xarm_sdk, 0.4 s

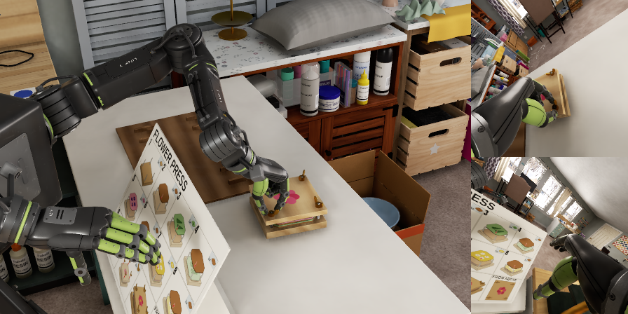R 451 -118 266, 36 21 -91, 78 46 42, 96, tips 15 -12 123, 21 106 124, 4 107 125, -13 107 122, -28 105 102. L 499 327 71, 0 0 -100, -54 -84 0, 5, tips 15 -33 124, 21 -60 125, 7 -44 75, -10 -40 66, -22 -39 60. Base. Camera 918 -630 870, -39 75 -54, 90 44 -4
right.set_servo_cartesian([451.1, -117.6, 266.4, 155.0, 0.0, 120.6])
right.set_gripper_position(850)
right.move_thumb(15.0, -12.4, 122.8)
right.move_index(21.2, 105.9, 124.1)
right.move_middle(4.1, 106.6, 125.2)
right.move_ring(-12.7, 106.7, 121.7)
right.move_little(-28.0, 104.7, 101.9)
left.set_servo_cartesian([498.9, 326.6, 71.5, -179.8, -0.1, -32.7])
left.set_gripper_position(40)
left.move_thumb(15.4, -32.5, 124.4)
left.move_index(21.5, -60.5, 125.0)
left.move_middle(6.5, -43.7, 74.7)
left.move_ring(-9.9, -40.1, 66.0)
left.move_little(-21.6, -39.3, 60.0)
base.move(0.0, 0.0, 0.0)

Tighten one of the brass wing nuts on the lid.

right.set_servo_cartesian([451.0, -118.0, 266.5, 155.0, 0.0, 120.6])
right.move_thumb(14.3, -12.2, 123.3)
right.move_index(21.2, 106.0, 124.4)
right.move_middle(4.1, 106.4, 125.2)
right.move_ring(-13.0, 106.6, 121.8)
right.move_little(-28.7, 105.1, 101.9)
left.set_servo_cartesian([498.7, 326.4, 68.4, -179.8, 0.0, -45.3])
left.set_gripper_position(0)
left.move_thumb(12.9, -34.3, 124.0)
left.move_index(21.4, -55.4, 123.5)
left.move_middle(6.5, -43.7, 74.8)
left.move_ring(-10.2, -40.1, 66.2)
left.move_little(-21.5, -39.3, 60.1)
